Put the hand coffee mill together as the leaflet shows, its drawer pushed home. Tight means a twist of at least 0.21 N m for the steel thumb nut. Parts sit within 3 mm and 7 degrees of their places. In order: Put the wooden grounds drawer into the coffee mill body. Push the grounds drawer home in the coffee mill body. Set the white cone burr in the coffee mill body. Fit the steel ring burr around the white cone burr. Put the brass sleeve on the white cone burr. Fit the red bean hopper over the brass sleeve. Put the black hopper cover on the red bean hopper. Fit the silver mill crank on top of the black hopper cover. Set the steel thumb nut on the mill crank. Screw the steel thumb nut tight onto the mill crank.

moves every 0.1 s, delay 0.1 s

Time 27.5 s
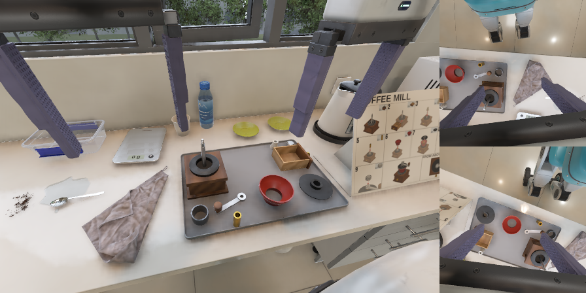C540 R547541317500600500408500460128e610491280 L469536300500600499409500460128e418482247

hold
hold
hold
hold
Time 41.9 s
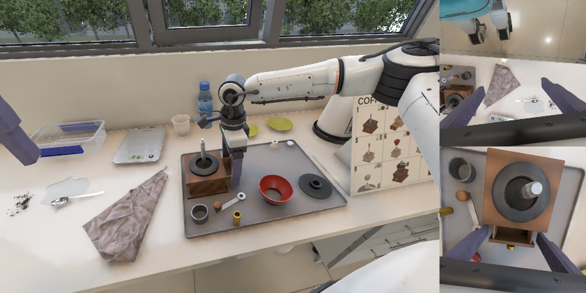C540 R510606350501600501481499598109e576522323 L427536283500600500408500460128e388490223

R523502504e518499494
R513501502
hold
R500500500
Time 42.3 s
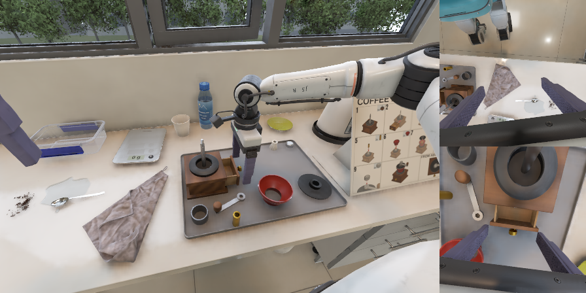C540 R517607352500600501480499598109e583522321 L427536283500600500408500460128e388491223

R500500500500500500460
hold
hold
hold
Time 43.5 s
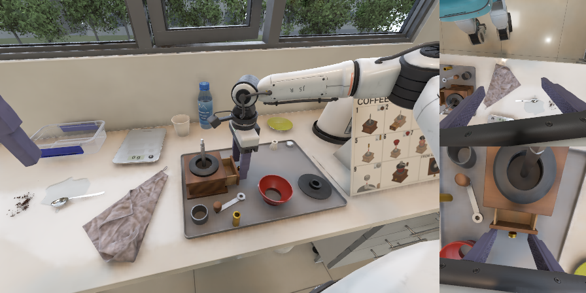C540 R515607351500600501480499598069e582522321 L426536283500600500408500460128e388491223

R477500496
R482500496
R488500497
R494500499
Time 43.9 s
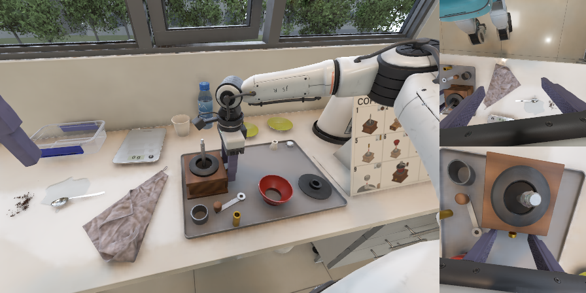C540 R506607349501600501480500598069e575522324 L427536283500600500408500460128e388491223

R496500500
hold
hold
R507493505
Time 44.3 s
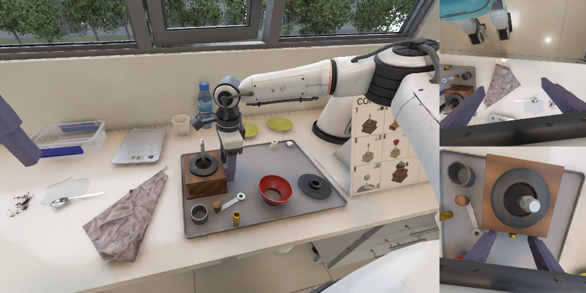C540 R506607349501600501481500598069e573522324 L426536283500600500408500460128e388491223

R518486512
R530484520
R535487526500500500473
R537491530e518499493
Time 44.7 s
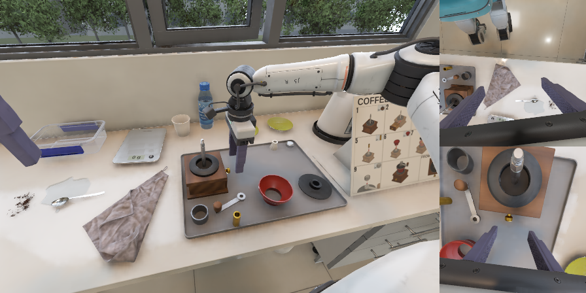C540 R515602356500600501480499598069e579521322 L427536283500600500408500460128e388491223

R538493531e515500494
R538495531e513502495
R539497531
R539498532
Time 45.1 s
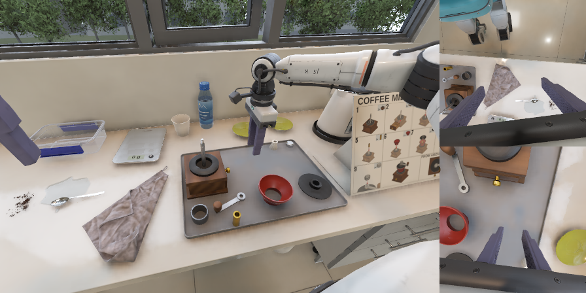C540 R531599369500600501480499598042e587521319 L427536283500600500408500460128e388490223

R538500532
R538501530
R535502528
R527503522
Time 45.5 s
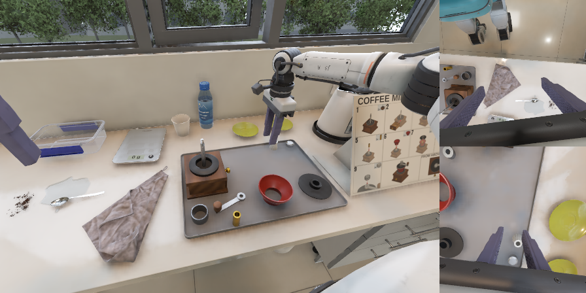C540 R548598382500600500480500598042e589524319 L427536283500600500408500460128e388490223

R517504515
R509503508
hold
R500499501500500500500
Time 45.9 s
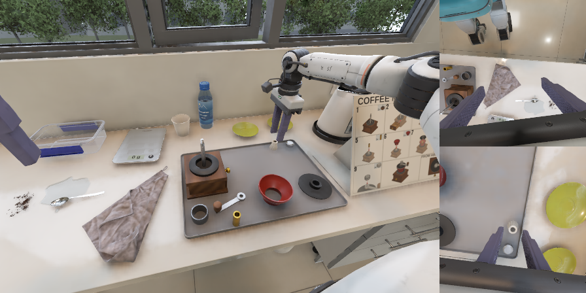C540 R555600388500600500480500598042e587526320 L427536283500600500408500460128e388490223

R499499500
hold
hold
hold
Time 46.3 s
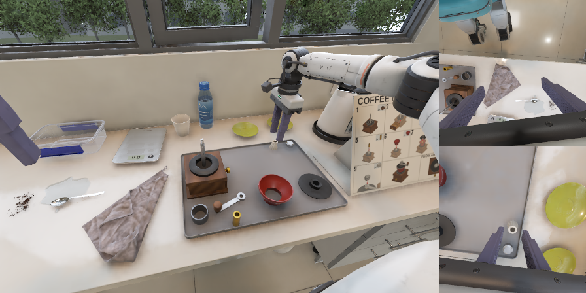C540 R555600388500600500480500598042e587526320 L427536283500600500408500460128e388490223

R500512500
R500523500
R501525500
R500520500
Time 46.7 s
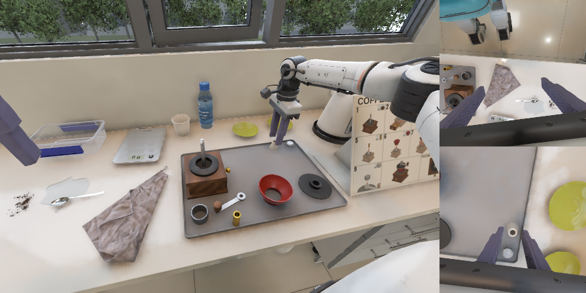C540 R555606388500600500480500598042e587528320 L427536283500600500408500460128e388490223

R500511500
hold
hold
R500500500500500500460
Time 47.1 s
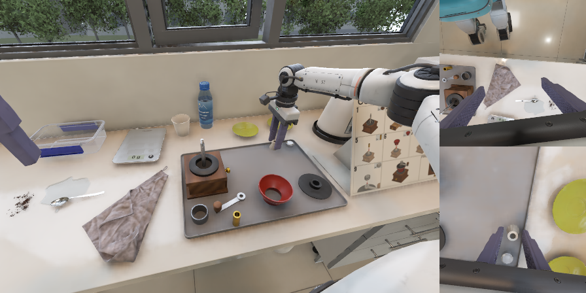C540 R555610388500600500480500598042e587530321 L427536283500600500408500460128e388490223

R500500500500500500460
R500500500500500500460
hold
R500500500500500500474
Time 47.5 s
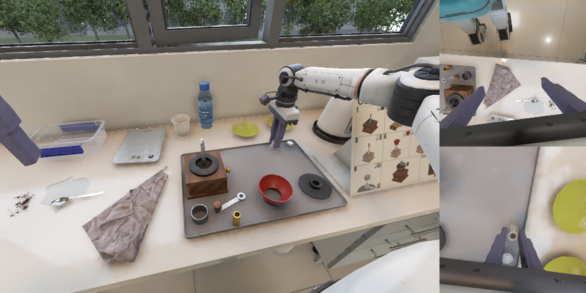C540 R555610388500600500480500598022e587530321 L427536283500600500408500460128e388490223

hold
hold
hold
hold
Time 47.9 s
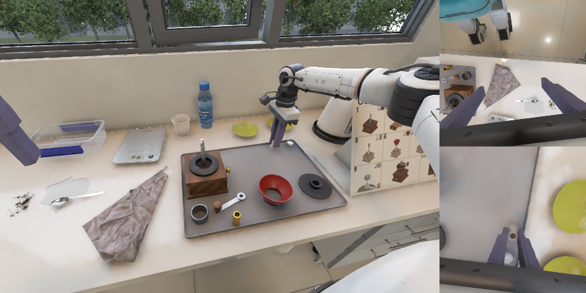C540 R555610388500600500480500598021e587530321 L427536283500600500408500460128e388490223

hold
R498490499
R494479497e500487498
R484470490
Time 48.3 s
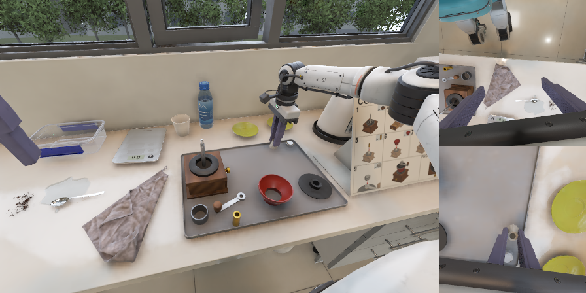C540 R554607388500600500480500598021e587530321 L427536283500600500408500460128e388490222

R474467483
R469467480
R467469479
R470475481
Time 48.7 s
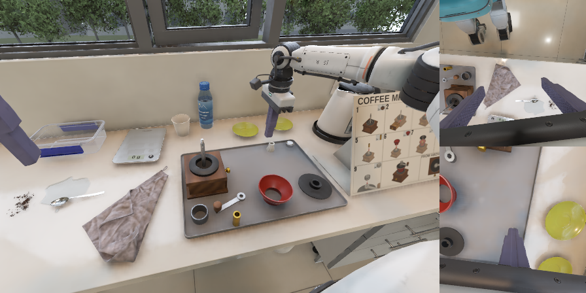C540 R543593381500600501480499598000e587522319 L427536283500600500408500460128e388490223

R483487489
hold
hold
R508503505500500500540
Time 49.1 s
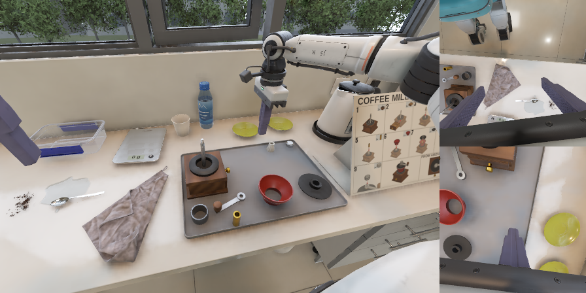C540 R537588377500600501481500598000e586519319 L427536283500600500408500460128e388490223

R516507510500500500540
R526516516500500500540
R532524519500500500532
R527524516
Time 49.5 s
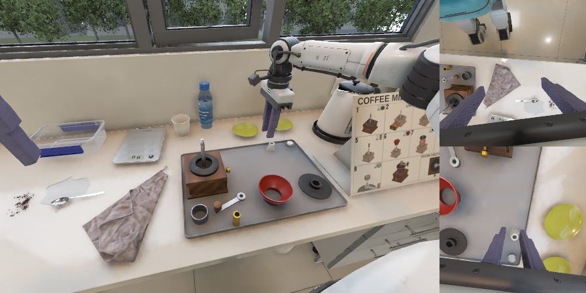C540 R545593382500600500480500598041e587521319 L427536283500600500408500460128e388490223

R518519511500500500500
R508510506
hold
R500500500
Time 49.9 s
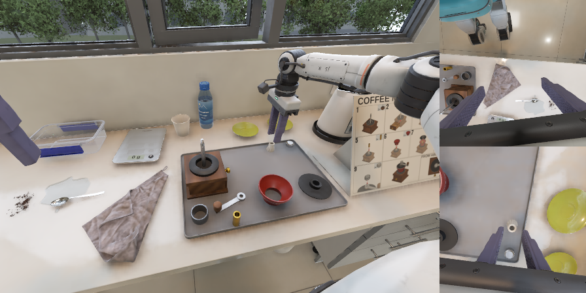C540 R552600386500600500481500598042e588526320 L427536283500600500408500460128e388490223

hold
R500502500
R499511499
R498521497
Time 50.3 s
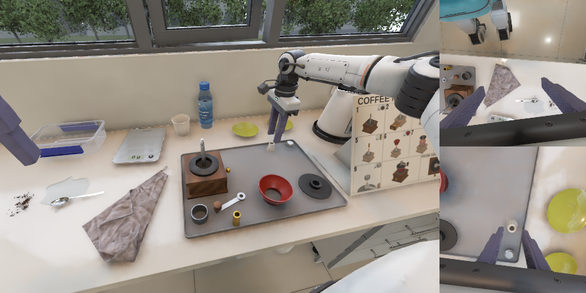C540 R552601386500600500481500598042e588526320 L427536283500600500408500460128e388490223

R499523498
R500520499
R500512500
hold
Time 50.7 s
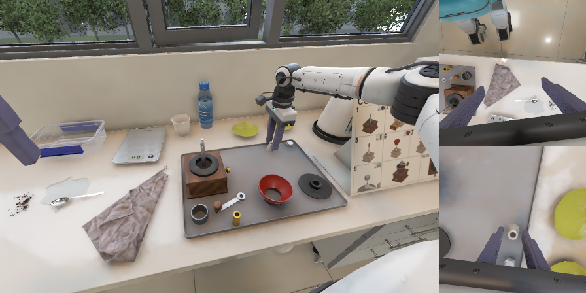C540 R551610385500600500481500598042e588529320 L427536283500600500408500460128e388490223

hold
R500500500500500500460
R500500500500500500460
R500500500500500500460
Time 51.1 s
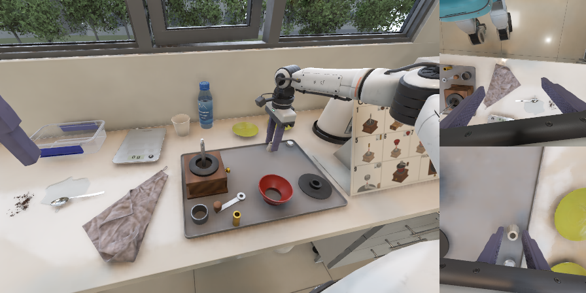C540 R551610385500600500481500598042e588530320 L427536283500600500408500460128e388490223

hold
R500500500500500500477
hold
hold
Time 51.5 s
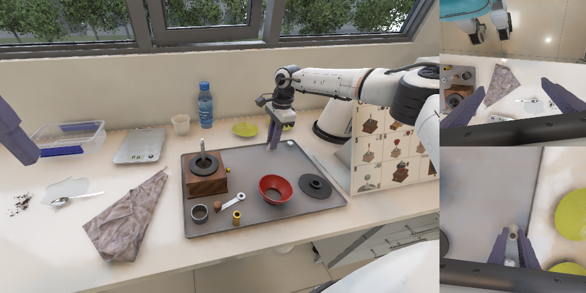C540 R551610385500600500481500598021e588530320 L427536283500600500408500460128e388490223

hold
hold
hold
R497488498
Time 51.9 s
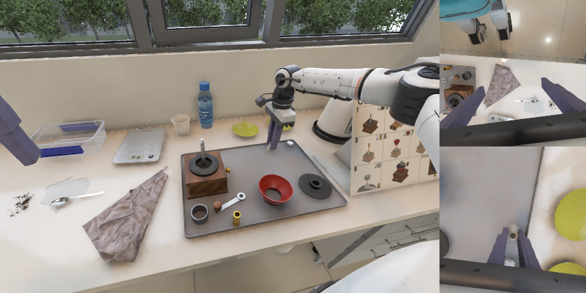C540 R551610385500600500481500598021e588530320 L427536283500600500408500460128e388490223

R493476495
R483467489e499482498
R473465483
R466464479
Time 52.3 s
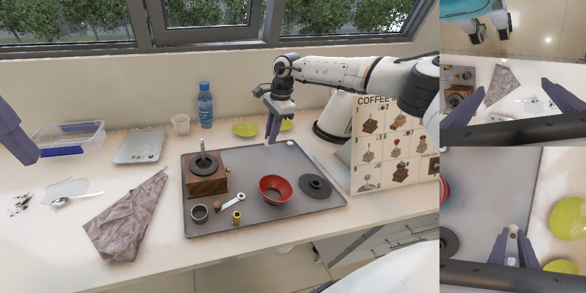C540 R546599382500600501481499598021e588526320 L427536283500600500408500460128e388490223

R463466477
R462468477
R462469477
R462470476
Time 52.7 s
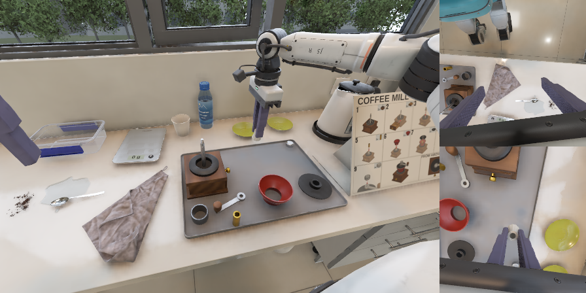C540 R530585372501600501481499598021e585518319 L427536283500600500408500460128e388490223

R461471475
R460472475e479482500
R460473475e476481499
R459475475e474483499
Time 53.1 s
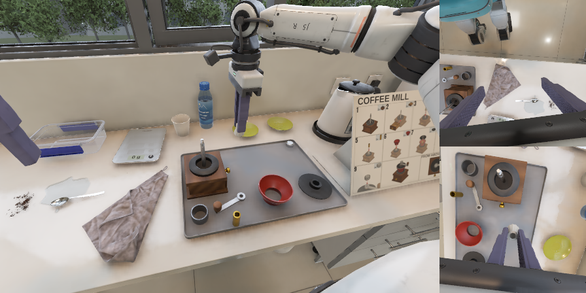C540 R513572361501600501481500598021e577511320 L427536283500600500408500460128e388490223

R459477474e472485499
R458481474e471487498
R460486476e471490498
R470498482e479496499
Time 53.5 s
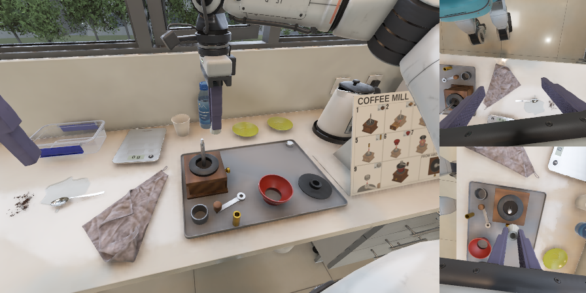C540 R494563350501600500481500598021e564504319 L427536283500600500408500460128e388490223

R482508489
R492508495
hold
hold
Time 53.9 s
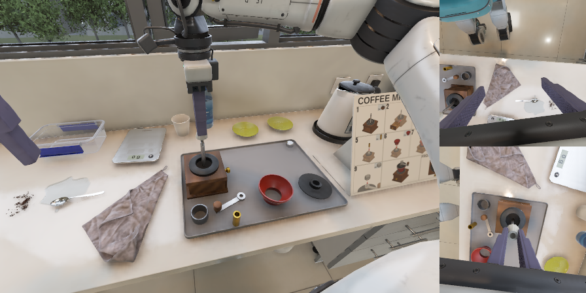C540 R487564346500600500481500598021e557503319 L427536283500600500408500460128e388490223

hold
R500502500
R500503500
R500506500
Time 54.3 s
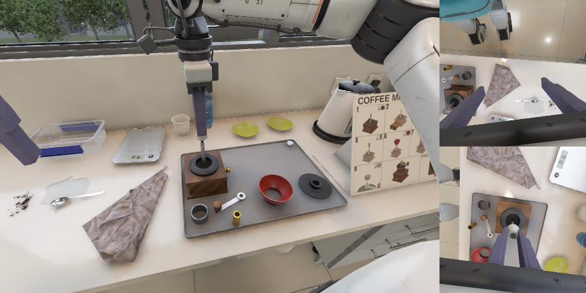C540 R487565346500600500480500598021e557503320 L427536283500600500408500460128e388490223

R500510500
R500518500
R500527500
R501533500
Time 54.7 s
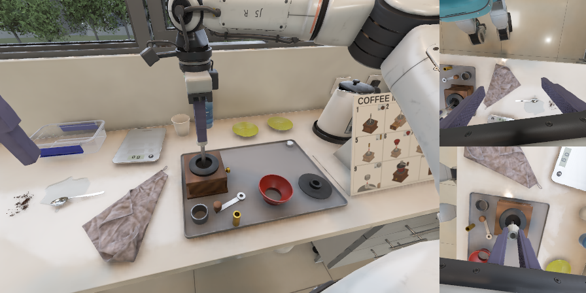C540 R487571346501600500481500598021e558505321 L427536283500600500408500460128e388490223

R500536500
R500535500500500501500
R500531500
R500523500e499507503
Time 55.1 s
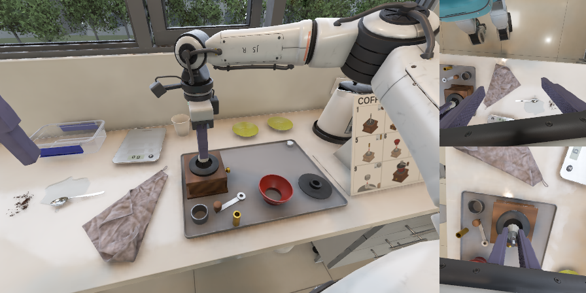C540 R488586346500600500481500598021e559512323 L427536283500600500408500460128e388490223

R500516500500500500516
R500508500
hold
hold
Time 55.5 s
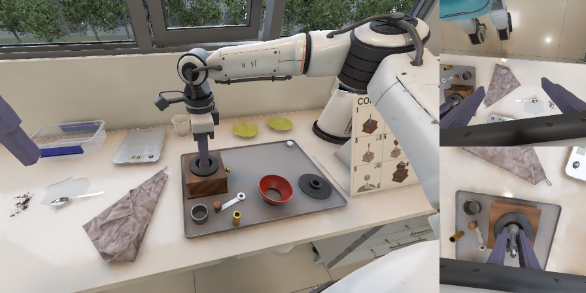C540 R487592346500600500481500598021e559515324 L427536283500600500408500460128e388490223

hold
hold
R500500500
hold
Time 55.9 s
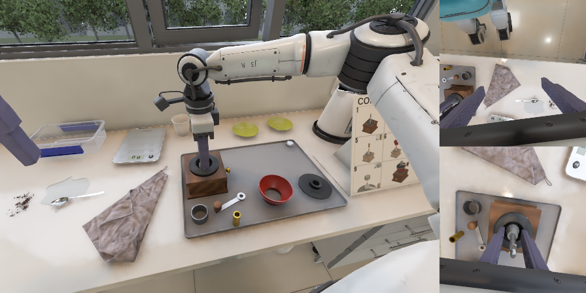C540 R487592346500600500481500598037e559515324 L427536283500600500408500460128e388490223

hold
R500489500
R500476500
R499463500
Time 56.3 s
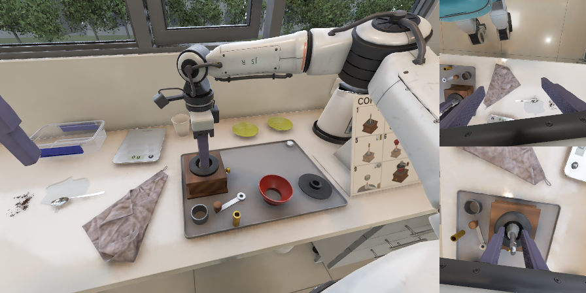C540 R487589346500600500481500598037e559514324 L427536283500600500408500460128e388490223

R500456500
R500451498
R500452495e497478490
R499463484
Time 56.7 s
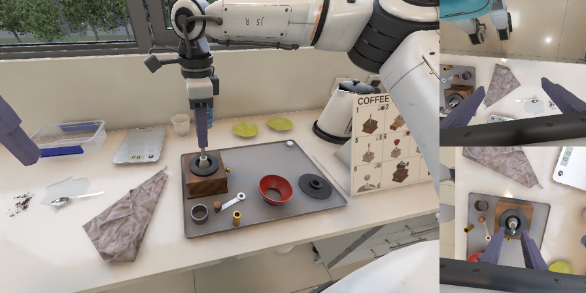C540 R487570345500600500481500598037e559507321 L427536283500600500408500460128e388490223

R498479471500500500528
R498501462
R498518459
R498531462
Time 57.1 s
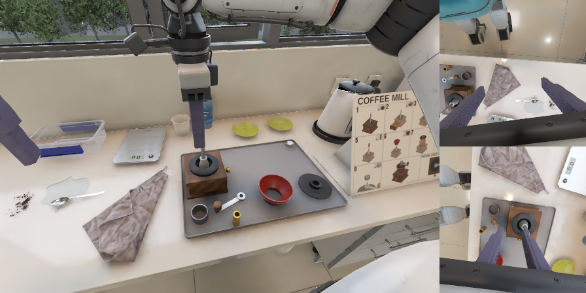C540 R487564332499600501481499598053e560501318 L427536283500600500408500460128e388490223

R499537467
R499542472e497508504
R499544476
R499546482
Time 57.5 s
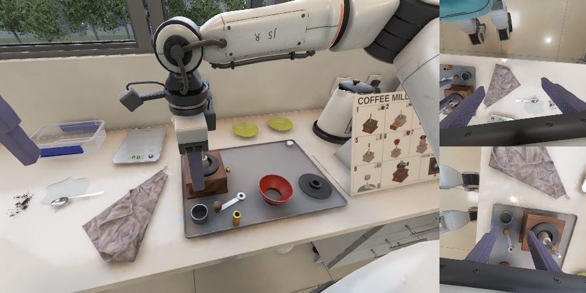C540 R486581318500600501481499598065e561503319 L427536283500600500408500460128e388490223

R499544488
R499535493
R500524497
R500512499
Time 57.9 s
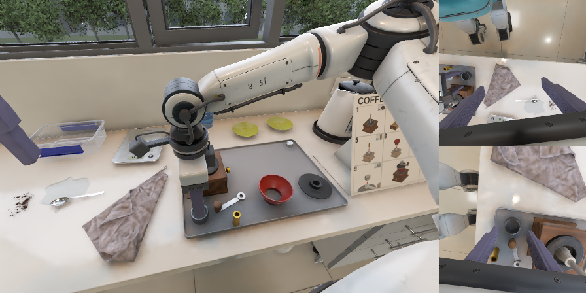C540 R485598314500600500481500598065e558510322 L427536283500600500408500460128e388490223

R500504500
hold
hold
R500506500
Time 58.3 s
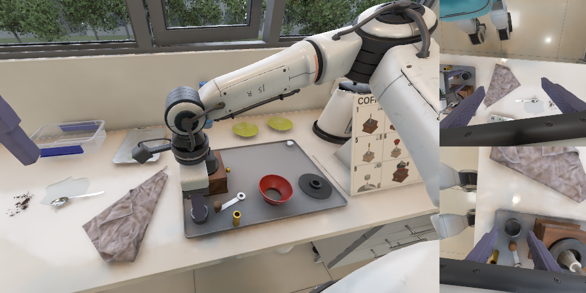C540 R486600313500600500481500598065e557511323 L427536283500600500408500460128e388490223

R500514500
R500520500
R500521500e494507502
R500518500
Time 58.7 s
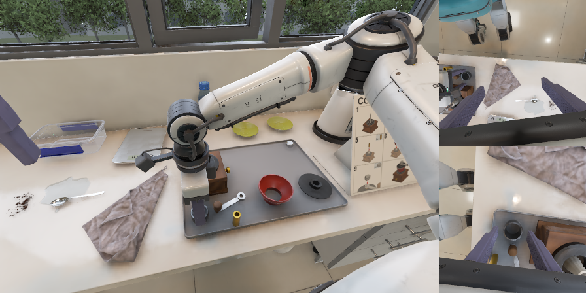C540 R486606313500600500481500598065e556514324 L427536283500600500408500460128e388490223

R500513500500500500500
R500507500
hold
hold
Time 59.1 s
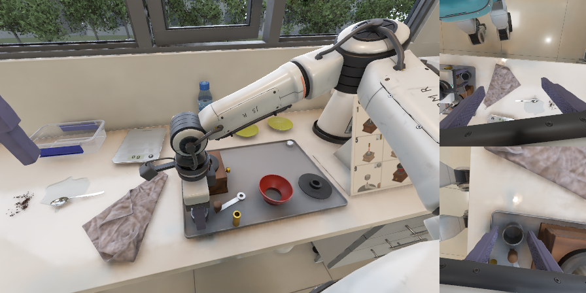C540 R486611313500600500481500598065e555516324 L427536283500600500408500460128e388490223

R500500500500500500460
R500500500500500500460
R500500500500500500460
R500500500500500500460
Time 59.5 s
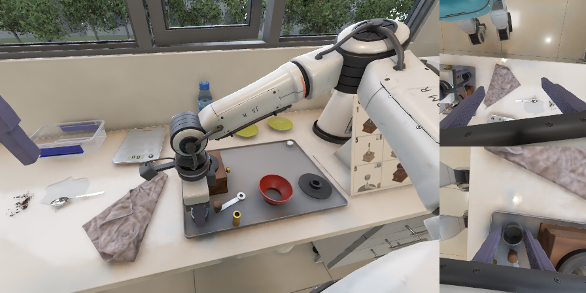C540 R485611313500600500481500598047e555516324 L427536283500600500408500460128e388490223

R500500500500500500490
R500500500500500500490
R500500500500500500490
hold
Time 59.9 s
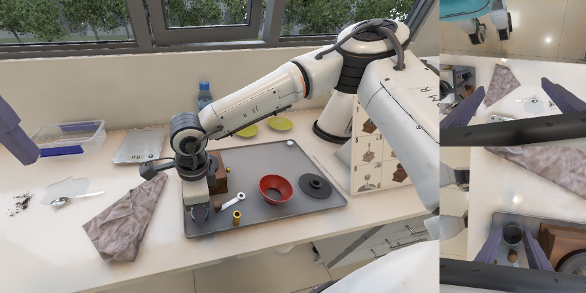C540 R485611313500600500481500598047e555516324 L427536283500600500408500460128e388490223

hold
hold
hold
R500487500
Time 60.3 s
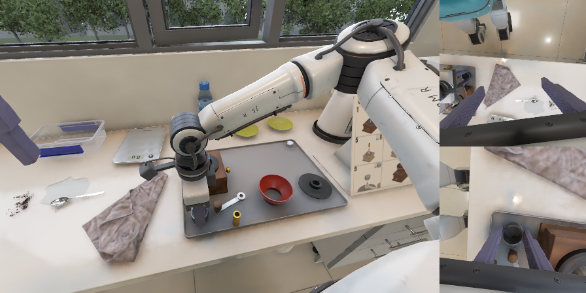C540 R485611313500600500481500598047e555516325 L427536283500600500408500460128e388490223

R500473501
R500459503
R500450505
R500446508e509477491
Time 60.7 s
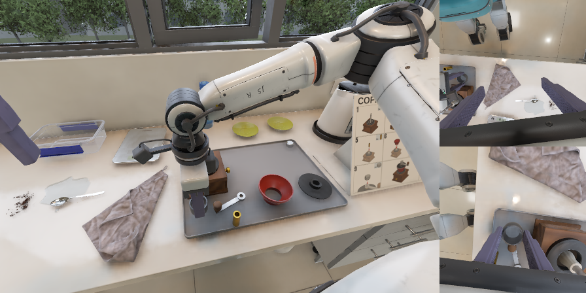C540 R486598314500600500481500598047e557512323 L427536283500600500408500460128e388490223

R500447512e507479491
R501449518e506482491
R502451523
R501456531
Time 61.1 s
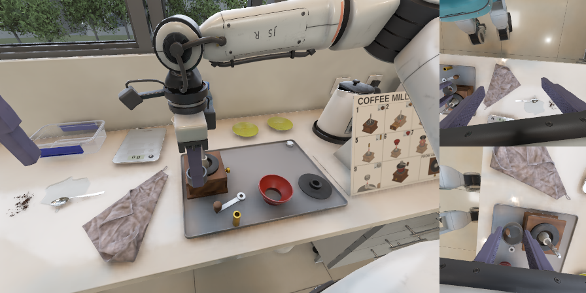C540 R486575321500600500481500598047e561503319 L426536283500600500409500460128e388490223

R501463539
R502477545
R503492546
R502506535
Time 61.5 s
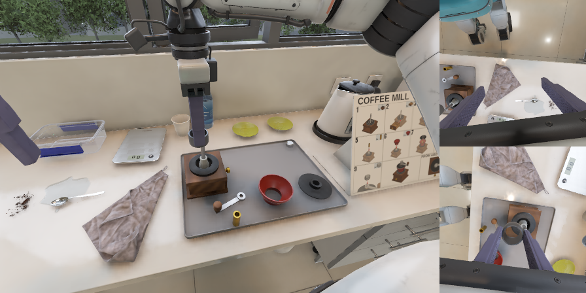C540 R487561338500600499481501598047e560501318 L427536283500600500408500460128e388490223

R501514521
R500511508
R500504502
hold
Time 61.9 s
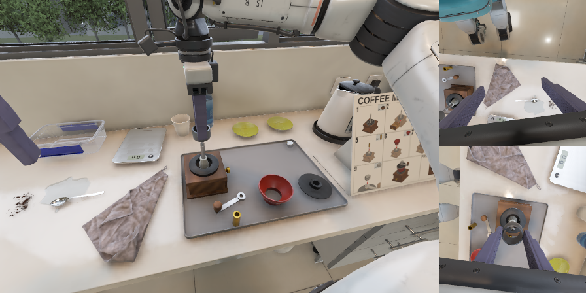C540 R487565346500600500481500598047e558504320 L427536283500600500408500460128e388490223

hold
R500509500
R499520500
R499529500e501508504
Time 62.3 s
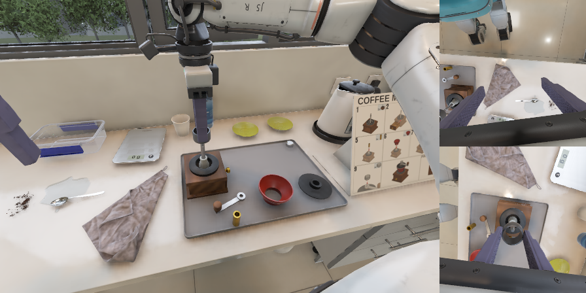C540 R487568346500600500481500598047e558505320 L427536283500600500408500460128e388490223

R500534500e502510504
R501536500e502513505
R500534500
R500527500
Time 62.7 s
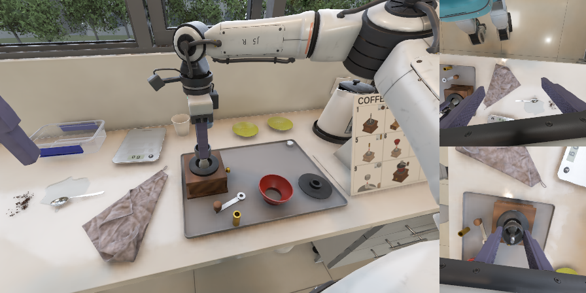C540 R487583346500600500481500598047e558510322 L426536283500600500409500460128e388490223

R500520500
R500515500
R500513499500500500515
R500507499
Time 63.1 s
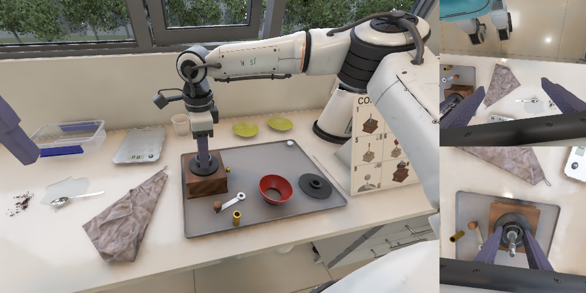C540 R487592346500600500481500598047e558514324 L427536283500600500408500460128e388490223

hold
hold
hold
hold
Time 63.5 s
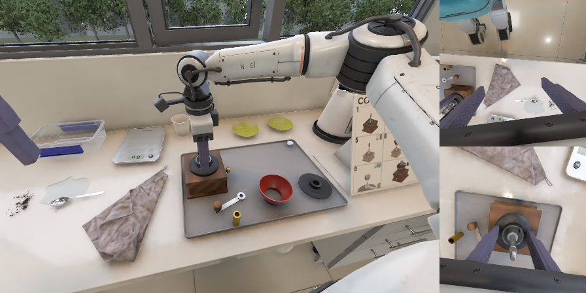C540 R487593346500600500481500598062e558515324 L427536283500600500408500460128e388490223

R500489500
R500476500
R500463500
R500456500
